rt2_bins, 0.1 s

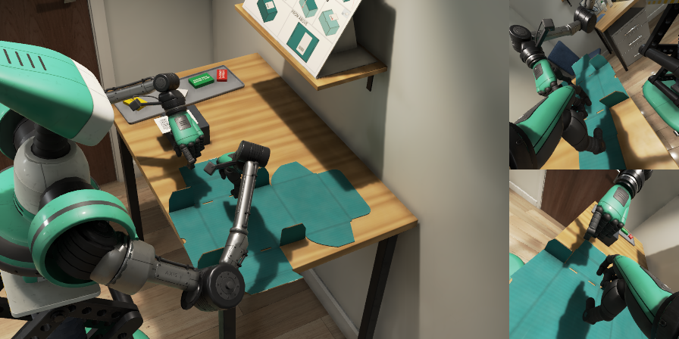R 470 46 99, -1 2 -100, 3 100 2, 32, tips 16 15 107, 16 79 108, 6 44 74, -10 40 66, -21 39 59. L 400 177 107, 1 -7 -100, -5 100 -8, 31, tips 16 -15 108, 16 -79 108, 6 -44 74, -10 -40 66, -22 -39 60. Base. Camera -45 -1075 1255, 35 66 -66, 89 -45 2

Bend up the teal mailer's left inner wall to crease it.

0 128 145 122 124 129 128 170 128 128 128 128 128 128 128 128 128 128 128 128 128 128 128 128 143 119 124 128 128 171 128 128 128 128 128 128 128 128 128 128 128 128 128 128 128 128 128 128
